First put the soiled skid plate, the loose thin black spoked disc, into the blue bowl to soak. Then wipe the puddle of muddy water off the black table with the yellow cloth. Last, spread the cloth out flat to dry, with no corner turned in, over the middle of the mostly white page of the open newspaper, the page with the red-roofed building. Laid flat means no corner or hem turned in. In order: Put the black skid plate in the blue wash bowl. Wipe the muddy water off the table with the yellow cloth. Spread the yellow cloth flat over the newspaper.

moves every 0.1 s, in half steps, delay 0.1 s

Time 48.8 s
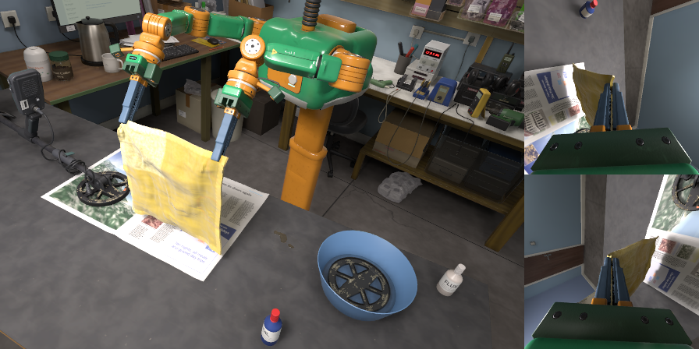C538 R432605417480571433531570565003e460569506 L486605391475577441467436431002e552563423

hold
hold
hold
hold
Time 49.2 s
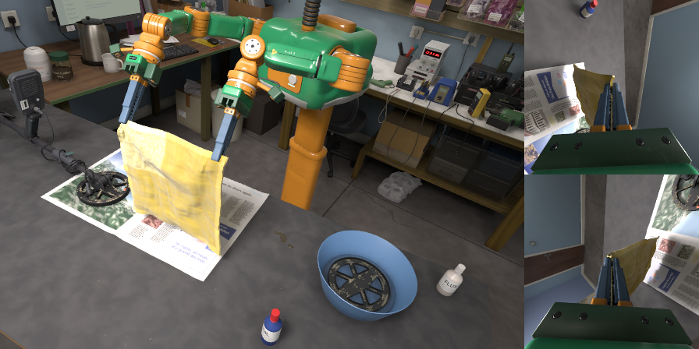C538 R432605417480571433531570565003e460569506 L486605391475577441467436431002e552563423

hold
hold
hold
hold
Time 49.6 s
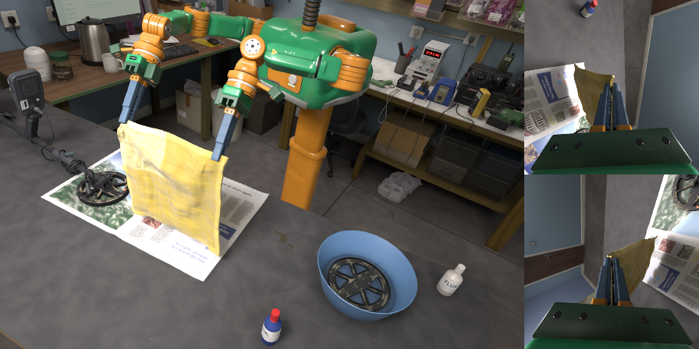C538 R432605417480571433531570565003e460569506 L486605391475577441467436431002e552563423

hold
hold
hold
hold
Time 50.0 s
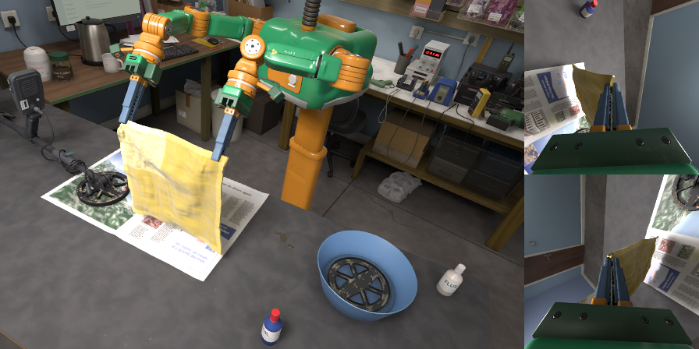C538 R432605417480571433531570565003e460569506 L486605391475577441467436431002e552563423

hold
hold
hold
hold
